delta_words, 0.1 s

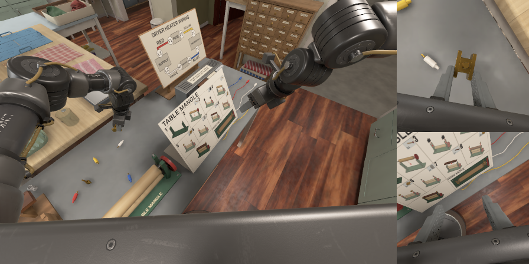R 183 385 371, -23 91 36, 85 0 53, 64. L -400 627 457, -41 91 -4, -11 -1 99, 30. Base. Camera 693, 0 83 56, 100 0 0

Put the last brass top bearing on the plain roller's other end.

R right 1 near 1 tipaway 0 L right 33 up 43 near 30 tipnear 1 cw 6 tipright 1 close 30 B500500500
